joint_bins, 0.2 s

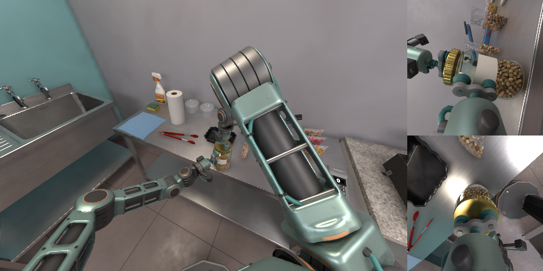R joints 130 -14 -27 97 -35 -32 -91, 569 -282 148, 2 0 -100, -97 -23 -1, 0. L joints 68 2 70 74 -26 3 -17, 555 -243 94, 35 -94 -1, 1 1 -100, 0. Torso joints 716. Camera 128 -26 664, 70 -24 -67, -32 -95 0

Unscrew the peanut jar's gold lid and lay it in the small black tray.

128 128 127 128 127 128 52 0 128 128 128 128 128 128 128 0 128
